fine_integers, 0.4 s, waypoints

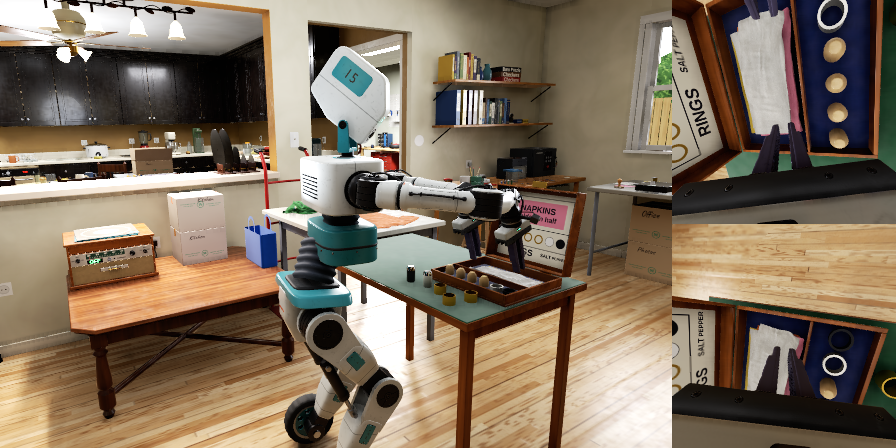R 604 -235 88, 30 5 -95, -93 -19 -30, 15. L 567 -49 88, 30 6 -95, -94 -18 -30, 16. Base. Camera -496 -1417 578, 34 92 -21, 94 -35 -2
60442,-23533,8781,-22352,18360,-2891,1497,56695,-4876,8759,-22292,18405,-2844,1580,0,0,0

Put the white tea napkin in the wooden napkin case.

60530,-23482,10115,-21739,17874,-3556,1497,56839,-4854,10123,-21692,17896,-3651,1580,0,1,0
